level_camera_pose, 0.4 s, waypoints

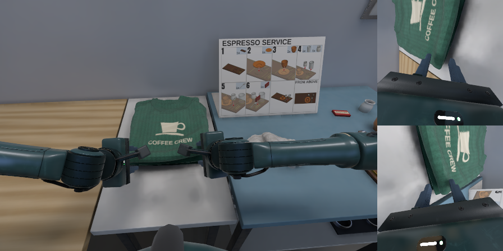R 39 437 361, -25 73 64, -9 -67 73, 44. L -160 434 338, 13 74 66, 6 66 -75, 44. Base. Head -5 42. Camera 513, 0 67 74, 100 0 0
R510609340475573564491433573044 L460609334513574566506566425044 B500500500 E500500

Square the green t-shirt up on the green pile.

R510602338475574562491434575039 L460601332513575565506565424041
